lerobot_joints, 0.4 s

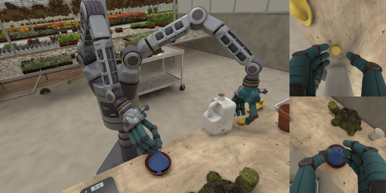R joints -63 64 -18 117 150 36 -93, 459 472 136, 24 71 -66, 96 -11 24, 38, tips 0 -34 232, 37 32 235, 0 32 235, -37 32 235. L joints -62 -43 -136 82 -39 48 138, 17 955 67, 1 0 -100, 91 42 1, 67, tips 0 49 232, 37 -46 234, 0 -46 234, -37 -46 234. Torso joints 242. Camera 1056 690 784, -81 -34 -49, -33 94 -10
{"right_j1.pos": -62.6, "right_j2.pos": 64.1, "right_j3.pos": -18.2, "right_j4.pos": 117.5, "right_j5.pos": 149.6, "right_j6.pos": 36.2, "right_j7.pos": -93.3, "right_grip.pos": 19, "right_thumb_x.pos": 0.0, "right_thumb_y.pos": -34.3, "right_thumb_z.pos": 232.1, "right_index_x.pos": 36.8, "right_index_y.pos": 32.1, "right_index_z.pos": 234.7, "right_middle_x.pos": 0.0, "right_middle_y.pos": 32.1, "right_middle_z.pos": 234.6, "right_ring_x.pos": -36.8, "right_ring_y.pos": 32.1, "right_ring_z.pos": 234.7, "left_j1.pos": -61.7, "left_j2.pos": -42.9, "left_j3.pos": -136.1, "left_j4.pos": 81.5, "left_j5.pos": -38.6, "left_j6.pos": 48.5, "left_j7.pos": 138.3, "left_grip.pos": 33, "left_thumb_x.pos": 0.0, "left_thumb_y.pos": 49.0, "left_thumb_z.pos": 231.7, "left_index_x.pos": 36.8, "left_index_y.pos": -46.4, "left_index_z.pos": 234.3, "left_middle_x.pos": 0.0, "left_middle_y.pos": -46.3, "left_middle_z.pos": 234.3, "left_ring_x.pos": -36.8, "left_ring_y.pos": -46.3, "left_ring_z.pos": 234.3, "t1.pos": 241.9}

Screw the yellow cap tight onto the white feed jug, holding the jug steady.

{"right_j1.pos": -62.8, "right_j2.pos": 58.3, "right_j3.pos": -18.0, "right_j4.pos": 120.2, "right_j5.pos": 147.3, "right_j6.pos": 33.1, "right_j7.pos": -92.2, "right_grip.pos": 45, "right_thumb_x.pos": 0.0, "right_thumb_y.pos": -63.5, "right_thumb_z.pos": 232.3, "right_index_x.pos": 36.9, "right_index_y.pos": 60.3, "right_index_z.pos": 234.7, "right_middle_x.pos": 0.0, "right_middle_y.pos": 60.2, "right_middle_z.pos": 234.7, "right_ring_x.pos": -36.9, "right_ring_y.pos": 60.3, "right_ring_z.pos": 234.7, "left_j1.pos": -58.6, "left_j2.pos": -47.1, "left_j3.pos": -131.0, "left_j4.pos": 81.4, "left_j5.pos": -45.7, "left_j6.pos": 49.1, "left_j7.pos": 141.7, "left_grip.pos": 27, "left_thumb_x.pos": 0.0, "left_thumb_y.pos": 42.8, "left_thumb_z.pos": 230.5, "left_index_x.pos": 36.9, "left_index_y.pos": -43.2, "left_index_z.pos": 233.8, "left_middle_x.pos": 0.0, "left_middle_y.pos": -43.2, "left_middle_z.pos": 233.8, "left_ring_x.pos": -36.9, "left_ring_y.pos": -43.2, "left_ring_z.pos": 233.8, "t1.pos": 240.7}
